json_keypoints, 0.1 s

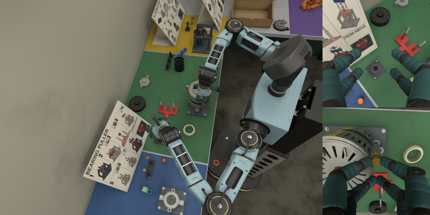R 367 16 175, 8 3 -100, -31 95 0, 10, tips 19 -13 130, 19 13 131, -19 6 130, -19 -6 130. L 494 299 236, 61 -28 -74, -42 -91 0, 47, tips 19 32 131, 19 -32 131, -19 -32 131, -19 32 131. Base. Camera 168 585 1198, 32 -36 -88, -87 -48 -12
{"right": {"points": [356.6, 13.0, 295.0, 371.3, 2.2, 175.5, 362.3, 30.3, 175.4], "thumb": [18.5, -12.8, 130.4], "index": [18.6, 13.0, 130.6], "middle": [-18.6, 6.2, 130.3], "ring": [-18.6, -5.6, 130.5]}, "left": {"points": [420.9, 333.3, 324.7, 479.6, 268.7, 235.7, 508.0, 329.7, 235.6], "thumb": [18.7, 31.9, 131.3], "index": [18.6, -31.6, 131.1], "middle": [-18.6, -32.0, 131.1], "ring": [-18.6, 32.2, 131.0]}, "base": [0.0, 0.0, 0.000]}

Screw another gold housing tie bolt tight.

{"right": {"points": [357.0, 12.4, 296.5, 371.7, -2.2, 177.0, 362.3, 32.3, 177.0], "thumb": [18.5, -16.8, 130.4], "index": [18.6, 17.0, 130.6], "middle": [-18.6, 10.2, 130.3], "ring": [-18.6, -9.6, 130.5]}, "left": {"points": [421.0, 333.2, 324.6, 479.7, 268.6, 235.6, 508.1, 329.5, 235.6], "thumb": [18.7, 31.6, 131.6], "index": [18.6, -31.8, 131.2], "middle": [-18.6, -32.3, 131.4], "ring": [-18.6, 32.5, 131.3]}}
